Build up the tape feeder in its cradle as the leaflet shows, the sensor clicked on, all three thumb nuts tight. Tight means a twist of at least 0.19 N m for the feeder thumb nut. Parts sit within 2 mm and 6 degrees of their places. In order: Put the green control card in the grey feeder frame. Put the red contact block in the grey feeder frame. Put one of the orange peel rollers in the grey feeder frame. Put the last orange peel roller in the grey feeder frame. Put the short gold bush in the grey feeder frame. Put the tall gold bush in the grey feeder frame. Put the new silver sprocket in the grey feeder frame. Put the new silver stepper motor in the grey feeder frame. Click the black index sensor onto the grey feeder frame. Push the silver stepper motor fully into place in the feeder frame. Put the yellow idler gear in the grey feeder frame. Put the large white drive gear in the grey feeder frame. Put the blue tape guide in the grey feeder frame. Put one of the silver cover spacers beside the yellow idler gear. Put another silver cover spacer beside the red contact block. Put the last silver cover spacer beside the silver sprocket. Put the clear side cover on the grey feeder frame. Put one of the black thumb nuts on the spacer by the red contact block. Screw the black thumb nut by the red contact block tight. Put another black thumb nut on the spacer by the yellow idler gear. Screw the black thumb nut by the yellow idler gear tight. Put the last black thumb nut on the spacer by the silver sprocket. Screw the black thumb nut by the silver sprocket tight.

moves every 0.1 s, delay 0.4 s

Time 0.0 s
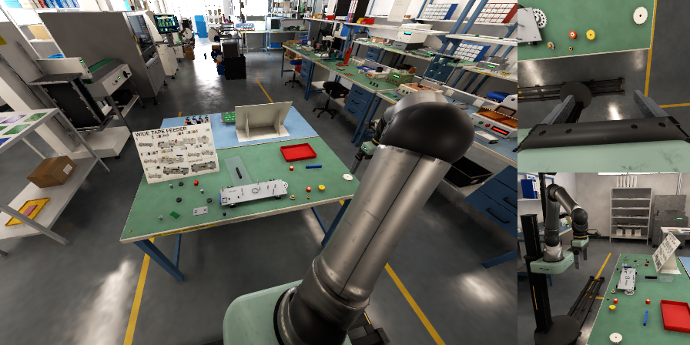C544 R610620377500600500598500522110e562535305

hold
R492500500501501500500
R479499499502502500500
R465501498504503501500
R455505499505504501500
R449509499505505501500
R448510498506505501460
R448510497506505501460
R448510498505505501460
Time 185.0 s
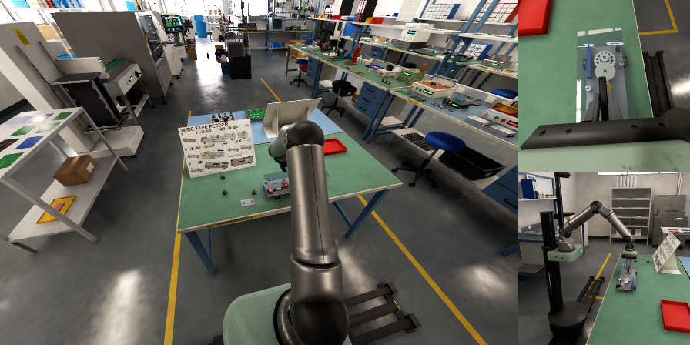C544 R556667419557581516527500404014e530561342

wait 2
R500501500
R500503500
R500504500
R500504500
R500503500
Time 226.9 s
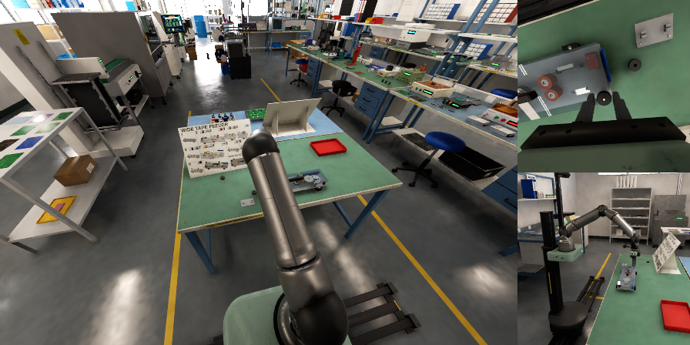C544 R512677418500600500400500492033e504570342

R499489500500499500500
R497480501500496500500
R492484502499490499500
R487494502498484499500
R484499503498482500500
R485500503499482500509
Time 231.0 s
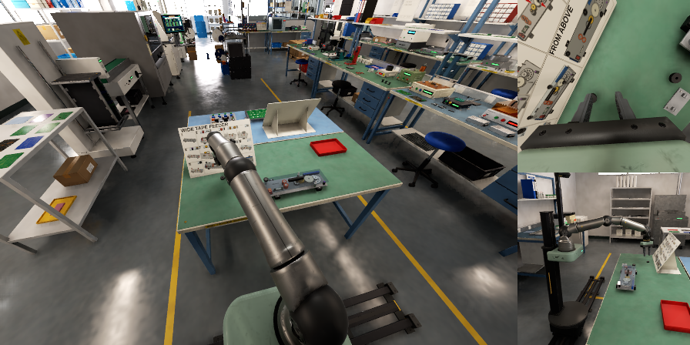C544 R456671432511598515579500438042e488593344

R491506503501489500500
R496508501
R499508500
R499505500500500500500
hold
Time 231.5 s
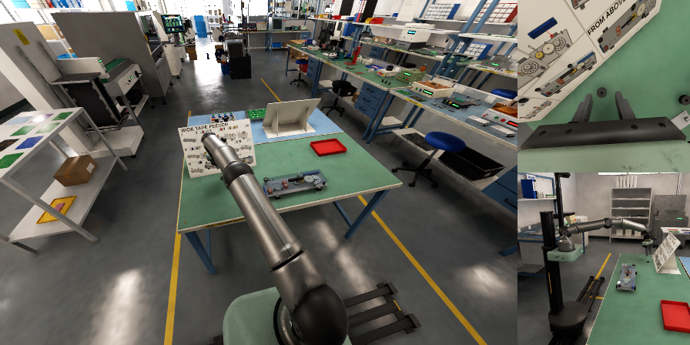C544 R448672434507598519594499467042e486598345

R500500500
hold
hold
R500503500500496500500
R500506500500492500500
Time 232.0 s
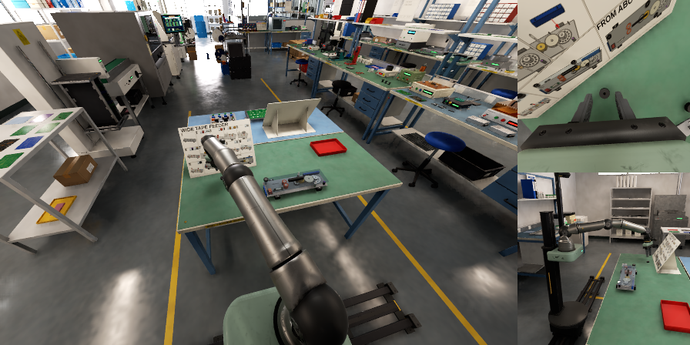C544 R447675435506598520596500472042e486600345

R500509500500489500500
R499511499500487500500
R500517499500487500500
R500521500500489500500
R500521500
R500518500
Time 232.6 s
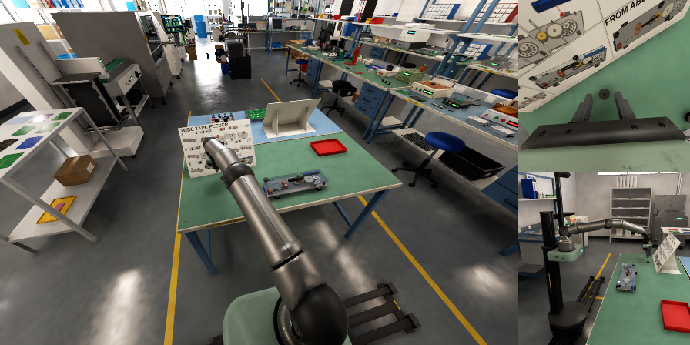C544 R447678435503598521599500485042e487599345

R500513500
R500509500
hold
hold
R500500500500499500460
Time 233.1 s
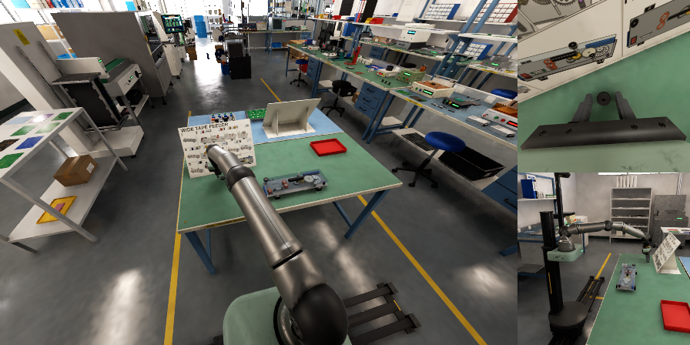C544 R447688434501598521600499498042e488603346

R500500500500499500460
R500500500500500500460
hold
hold
hold
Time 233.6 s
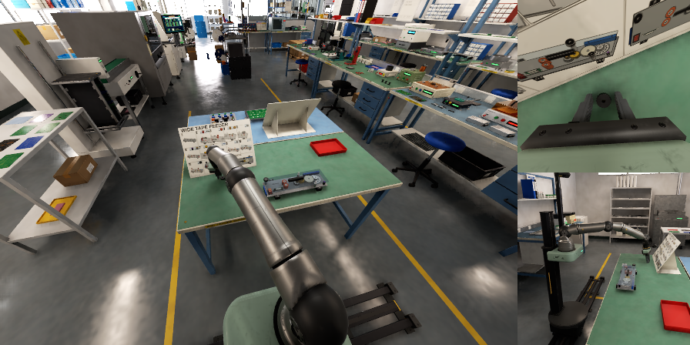C544 R447690434501598521600500498026e487605347

R501487500
R504475500500499500500
R517468500500494500500
R530470499500490500500
R541477499500487500500
R546487498499484500500
R549493499499483500500
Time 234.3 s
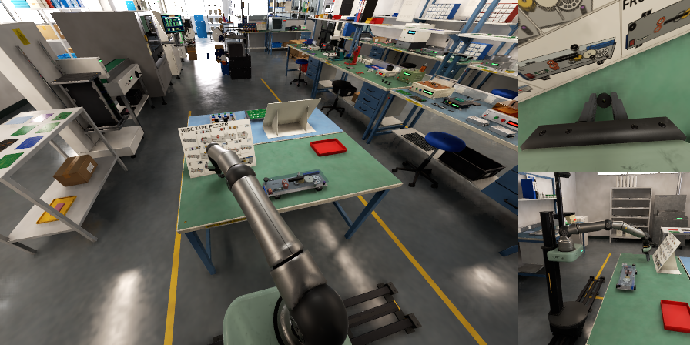C544 R447684434501598521600500499025e488600346

R550495499500484500500
R550496499500484500500
R550496499499483500500
R549496499499483500500
R549496499500484500500
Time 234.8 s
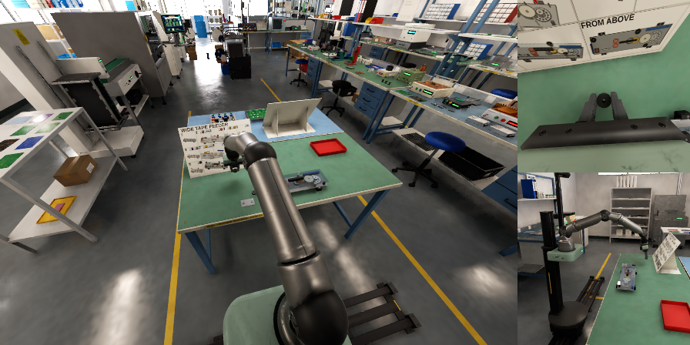C544 R467674434496598521598500522025e505578346

R550496498500484500500e544494499
R550496498500483500500
R550496499500483500500
R549496498499484500500
R550496498499484500500
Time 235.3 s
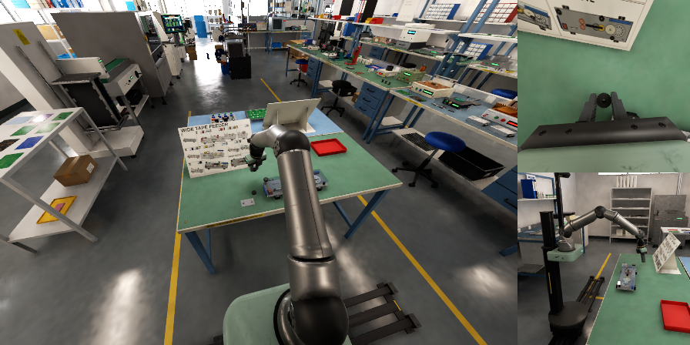C544 R498672433489598518584500555025e527570347

R550496499500484500500
R550496499500484500500
R550497498500483500500
R550497498500483500500
R548499498500485500500
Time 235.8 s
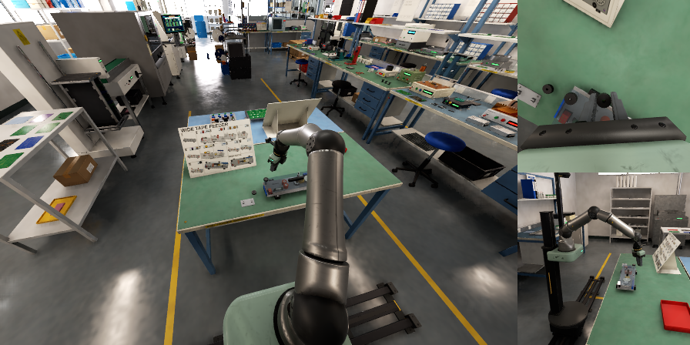C544 R526669432484598513562500578025e549570346

R536505499500488500500
R522510499500493500500
R509511500500497500500
R502509500
R499505500500500499500
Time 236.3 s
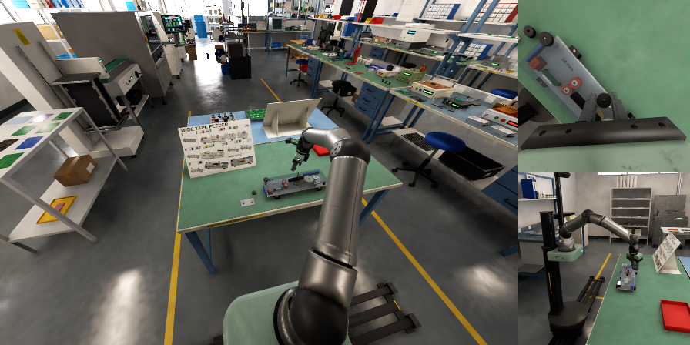C544 R554667431480598507534500594025e566576343

hold
hold
hold
R500500500
hold
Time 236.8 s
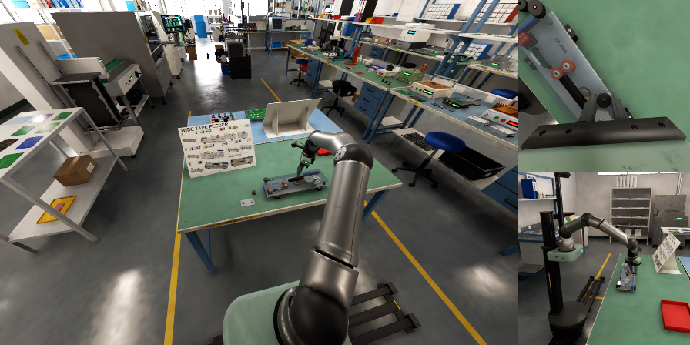C544 R559672431480598506528500596025e569580344

hold
R500502500
R500504500
R500504500
R500504500
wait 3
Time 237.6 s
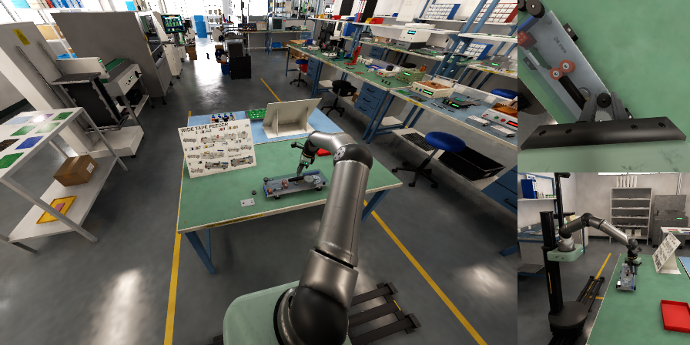C544 R559673431481598506528500596025e569581344

R500504500
R500508500
R500506500
hold
hold
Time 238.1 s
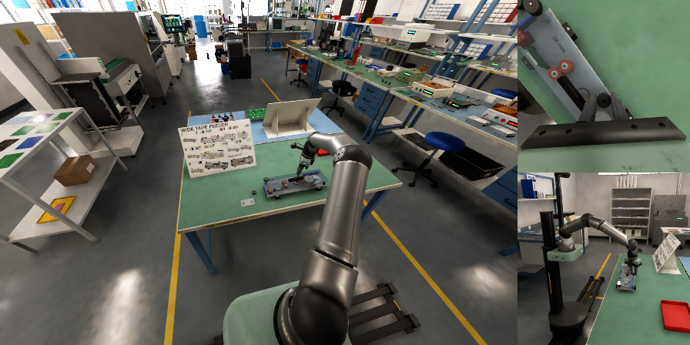C544 R559674431481598506528500596025e569581345

hold
R500501500500500500514
R500501500500500500513
hold
hold
hold
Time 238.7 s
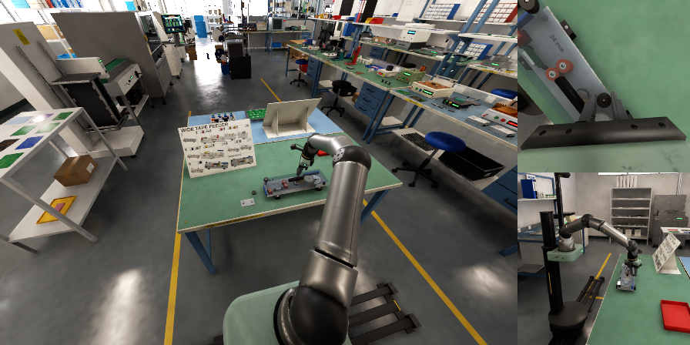C544 R559676431480598506528500596025e569582345

hold
R501499500499500497500
R501498500498500494500
R501499500498500492500
R502499499497500490500
R503500499497500490500
R501501500498500492500
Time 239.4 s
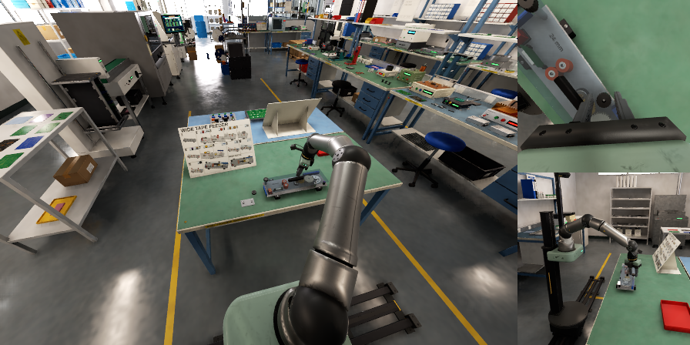C544 R559676431481598506528500596038e568582345

R501501500499500495500
hold
hold
R500500500500492500494
R500500500500482500500
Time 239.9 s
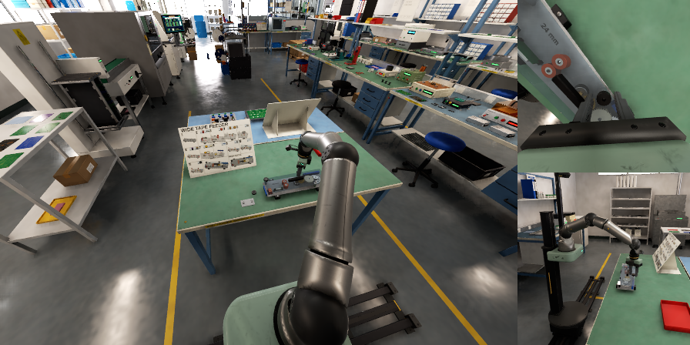C544 R560676431497600501528500596038e561581348

R500500500500470500500
R500500500500459500500
R500500500500455500500
R500500500500454500500
R500500500500454500500
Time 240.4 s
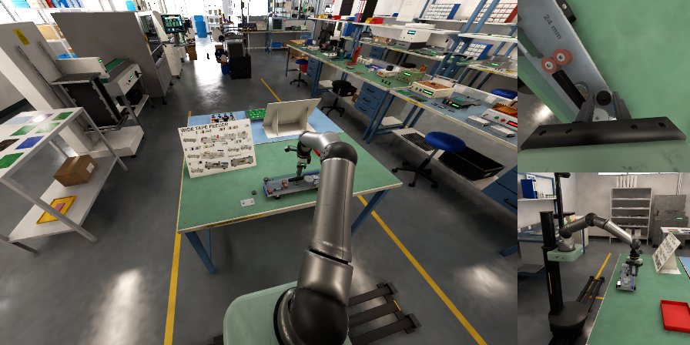C544 R561676431500600501515499599032e561581348

R500500500500455500500
R500500500500464500500
R500500500500476500468
R500500500500494500500
R500501500500513500500
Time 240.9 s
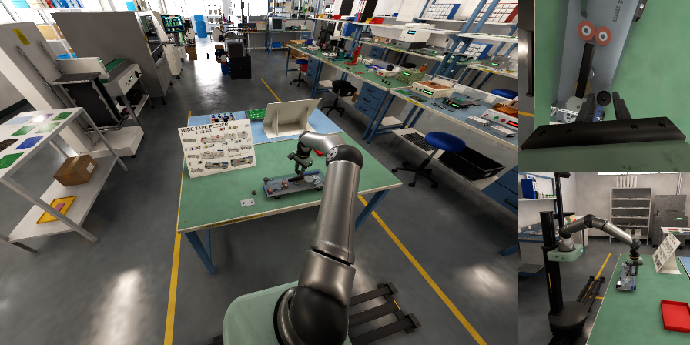C544 R561676431500600500442500582032e566583347

R500501500500532500500e497499501
R500501500500546500500
R500501500500551500500
R500501500500552500500
R500501500500552500500
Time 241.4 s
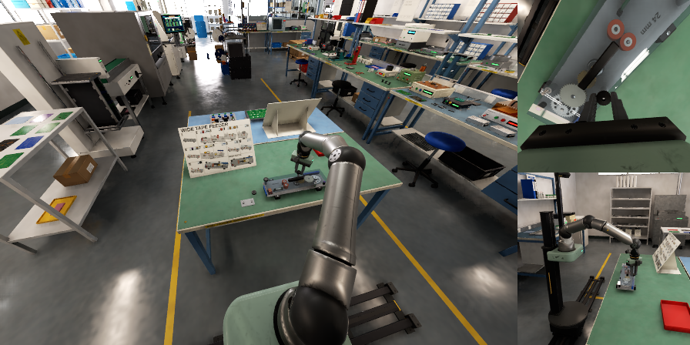C544 R561676431500600501416500555025e567584347

R500501500500552500500
R500501500500551500500
R500501500500551500500
R500501500500552500500
R500501500500552500500
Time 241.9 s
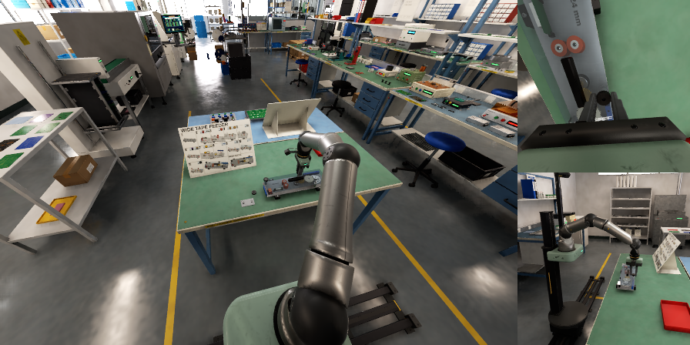C544 R561676431500600500487500599025e562582348

R500501500500551500500
R500501500500552500500
R500501500500552500500
R500501500500551500500
R500501500500551500500
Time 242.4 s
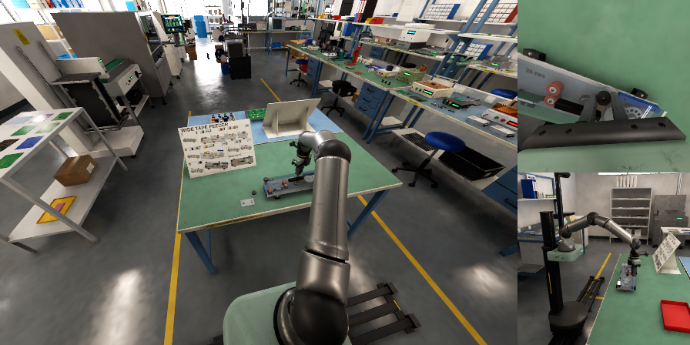C544 R561676431500600500582500557025e555580349

R500501500500552500500
R500501500500552500500e492500501
R500501500500551500500
R501501500500552500500
R501501500500552500500
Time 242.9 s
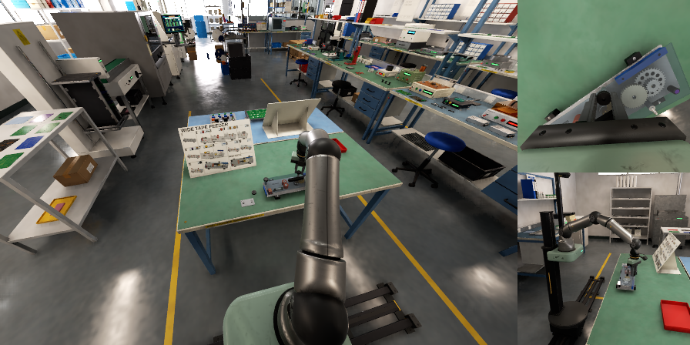C544 R560676431500600500596500471025e548579350

R500501500501552500500
R500501500500551499500
R501501500500551500500
R501501500500552500500
R501501500500552499500
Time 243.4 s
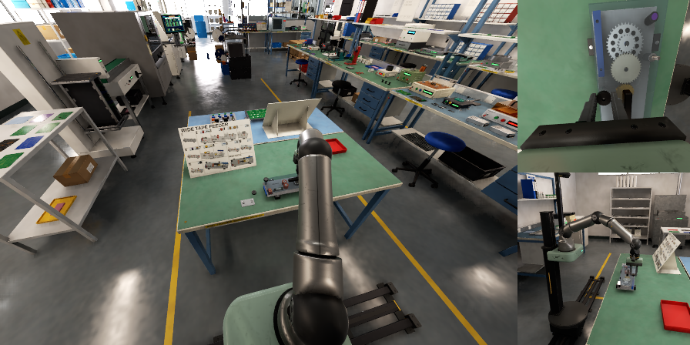C544 R561676431500600500516500401025e543579351

R500501500500552499500
R500501500500551500500
R500501500500549500500
R500501500500539500500
R500501500500526500500
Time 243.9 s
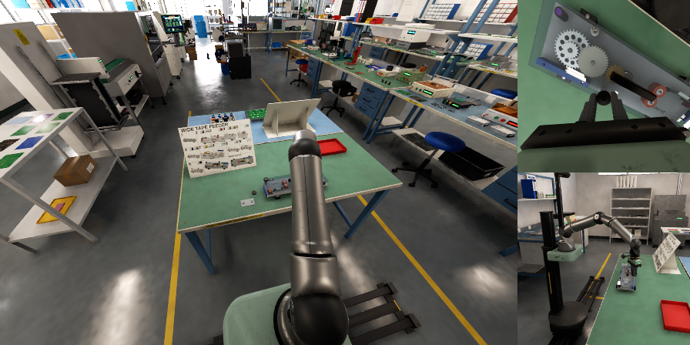C544 R560676431500600500426500433025e536581352

R500501500500513500500
R500501500500504500500
hold
hold
R500501500500492500515
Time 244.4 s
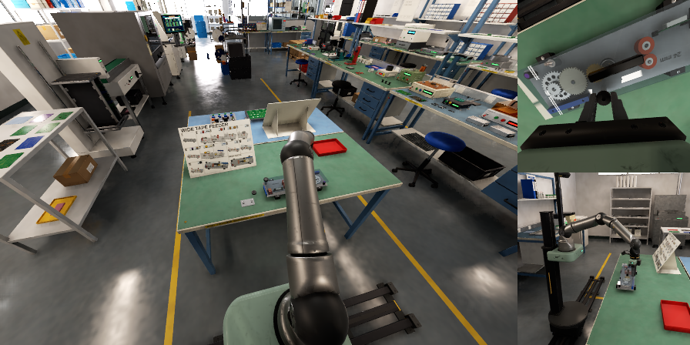C544 R560676431500600500400500507025e531583353

R500501500500482500507
R501500500500467500500
R500499500500454500500
R500500500500449500500
R500500500500449500500
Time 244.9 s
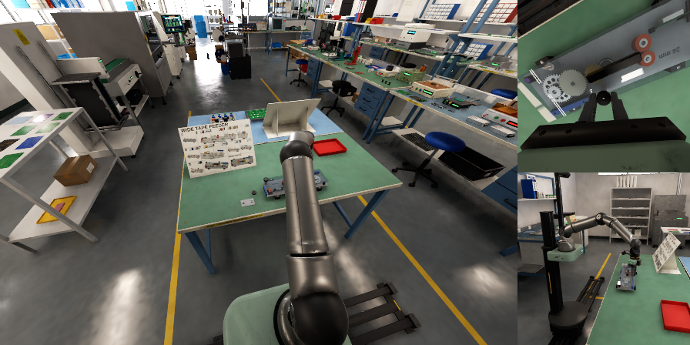C544 R560676431500600500400500506039e531583353

R500499500500449500500
R500499500500448500500
R500500500500448500500
R500501500500449500500
R500500500500449500500
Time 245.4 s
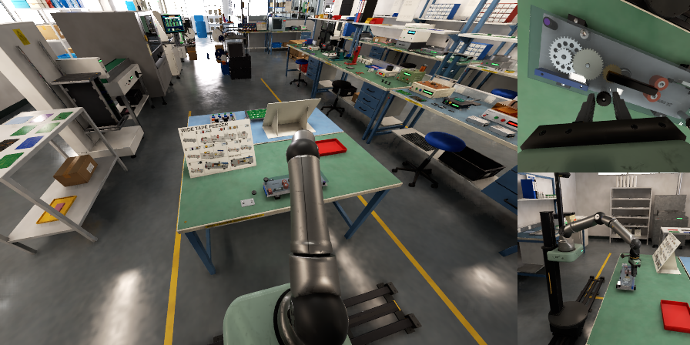C544 R561676431500600500422500438032e536581352

R500500500500448500500
R500500500500448500500
R500500500500449500500
R500500500500449500500
R500500500500448500500
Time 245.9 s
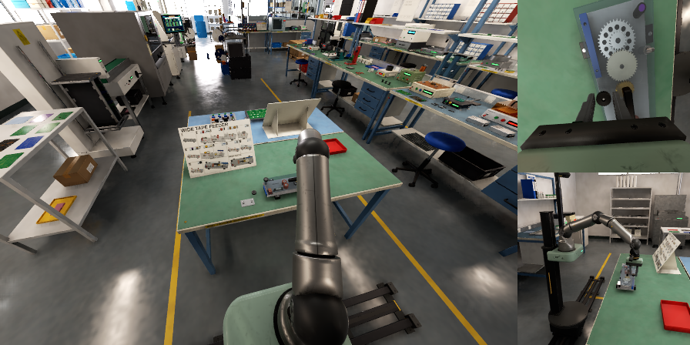C544 R561676431500600500520500402032e542579351

R500500500500448500500
R500500500500449500500
R500500500500449499500e514502498
R500500500500449499500
R500500500499448500500
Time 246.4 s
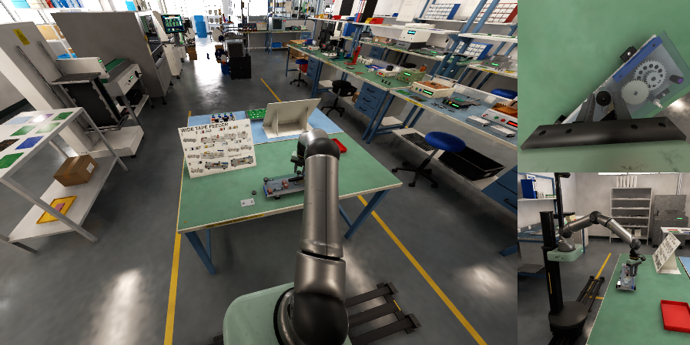C544 R560676431500600501594500465032e549579350

R500500500499448500500
R500500500500449500500
R500500500500449500500
R500500500500448500500
R500500500500448500500
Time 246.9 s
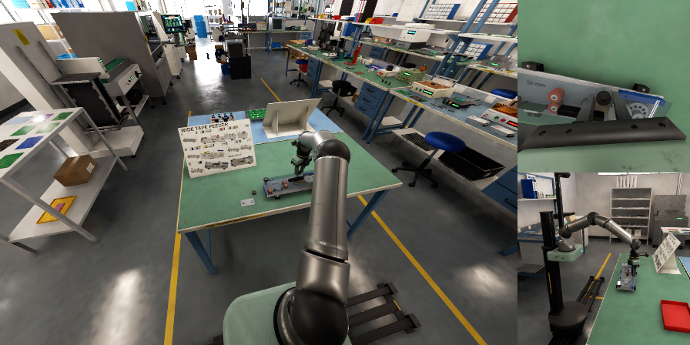C544 R560676431500600500580500560032e556580349

R500500500500449500500
R500501500500449500500
R500501500500449500500
R500500500500451500500
R500500500500461500500
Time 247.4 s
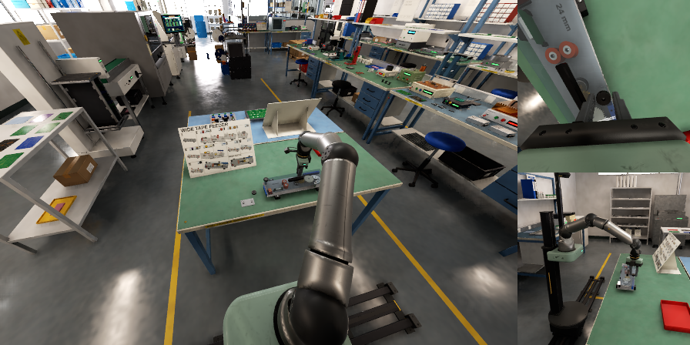C544 R560676431500600500492500600032e562582348

R500500500500475500468
R499500500500494500500
R500500500500513500500
R500500500500532500500
R500500500500546500500e495497501
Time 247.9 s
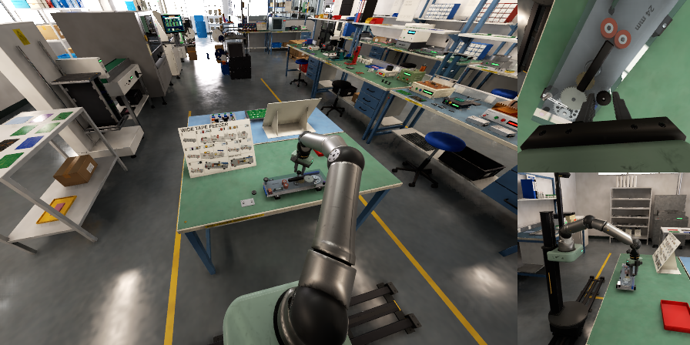C544 R561676431500600500420500559032e567584347

R500500500500551500500
R500500500500551500500
R500500500500551500500
R500500500500552500500
R500500500500552500500
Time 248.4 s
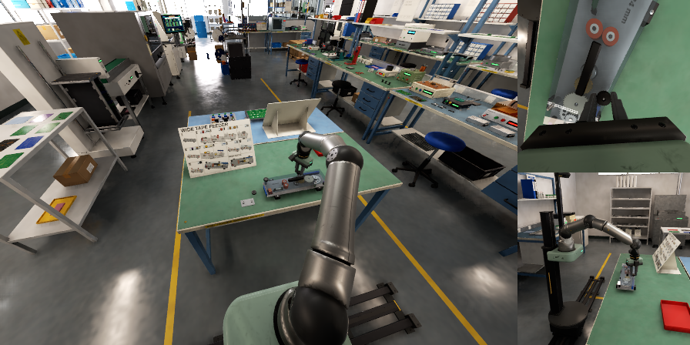C544 R561676431500600500433500574025e565584347

R500500500500551500500
R500500500500551500500
R500500500501552500500
R500500500501552500500
R500500500500551500500
